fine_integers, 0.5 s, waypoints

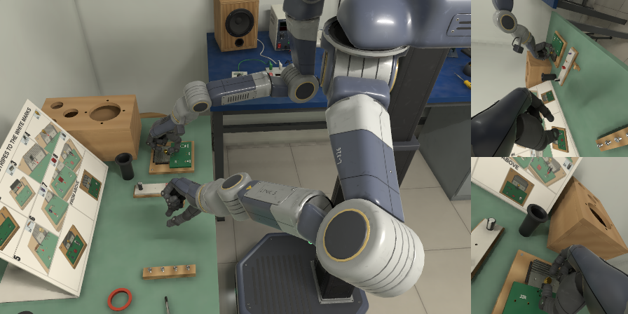R 468 -155 29, -1 0 -100, 98 -22 -1, 9, tips 17 30 107, 18 64 108, 7 44 74, -10 40 66, -21 39 59. L 417 194 151, 67 13 -73, -18 98 1, 4, tips 15 -33 125, 16 -60 125, 6 -44 74, -10 -40 66, -21 -39 59. Base. Camera 309 741 855, -5 -72 -69, -100 6 1
46822,-15487,2865,-24485,-19584,168,882,1744,3001,10667,1756,6387,10804,672,4379,7391,-1001,4025,6601,-2138,3881,5940,41713,19400,15115,-2099,23773,991,448,1461,-3264,12482,1564,-6045,12550,614,-4380,7422,-992,-4010,6585,-2142,-3900,5936,0,0,0

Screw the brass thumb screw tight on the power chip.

47160,-15403,2877,-15585,-27249,24,898,1739,3009,10666,1819,6392,10799,670,4381,7402,-1002,4024,6604,-2090,3890,5884,41739,19433,15111,-2138,23782,908,430,1527,-3196,12457,1510,-6067,12566,608,-4361,7341,-1010,-4049,6637,-2098,-3892,5877,-6,-2,-2
